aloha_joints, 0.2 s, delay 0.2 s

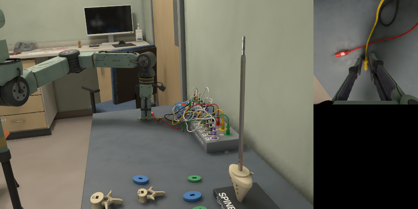R joints -63 97 91 93 -99 -93 163, 732 162 784, -7 1 -100, -22 -98 0, 19. Torso joints 570. Base. Camera 608 -1082 1221, 13 94 -30, 99 -16 -6
[-1.107, 1.698, 1.588, 1.617, -1.722, -1.616, 2.852, 0.16, 0.570, 0.000, 0.000, 0.000]

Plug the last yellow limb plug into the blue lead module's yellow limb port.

[-1.107, 1.686, 1.595, 1.619, -1.710, -1.609, 2.850, 0.00, 0.570, 0.000, 0.000, 0.000]
